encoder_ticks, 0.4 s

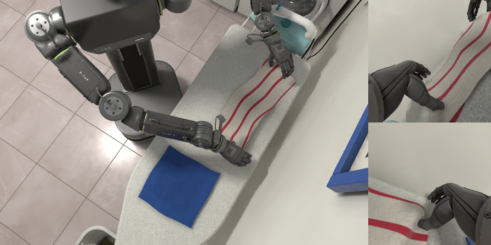R joints 69 -19 -87 40 51 -28 48, 574 288 908, 2 43 -90, 84 48 25, 52, tips 12 7 105, 17 72 105, 4 71 105, -11 72 102, -23 74 92. L joints 78 123 -118 119 -41 -13 124, 317 539 910, 39 9 -92, -89 -23 -40, 70, tips 13 2 105, 18 -80 105, 3 -81 105, -11 -81 102, -23 -80 90. Torso joints 734. Camera 693 37 2003, -25 8 -96, 31 95 -1
2832,1828,1053,2508,2629,1735,2591,52,12,7,105,17,72,105,4,71,105,-11,72,102,-23,74,92,2937,3443,707,3404,1587,1897,3456,70,13,2,105,18,-80,105,3,-81,105,-11,-81,102,-23,-80,90,734

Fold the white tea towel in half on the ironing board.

2848,1867,1057,2606,2577,1676,2658,52,12,6,105,17,71,106,4,71,105,-11,72,102,-23,73,92,2957,3448,693,3399,1572,1904,3458,75,6,7,103,18,-81,105,3,-81,105,-11,-81,102,-23,-81,89,734
